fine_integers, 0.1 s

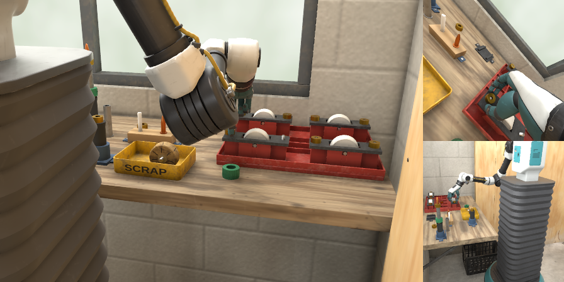R 455 -356 85, -1 -1 -100, 98 18 -1, 31, tips 15 24 124, 24 70 125, 6 70 125, -10 41 66, -21 40 59. Base. Camera -547 -434 406, 93 12 -34, 13 -99 1
45502,-35572,8469,20147,24062,-191,3111,1522,2381,12412,2400,7027,12542,606,6957,12522,-987,4068,6561,-2123,3991,5881,0,0,0

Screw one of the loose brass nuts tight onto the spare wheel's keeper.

45577,-35637,8538,13982,28205,-71,3099,1538,2394,12413,2400,7013,12541,607,6996,12517,-989,4069,6571,-2112,3942,5935,-10,6,-2
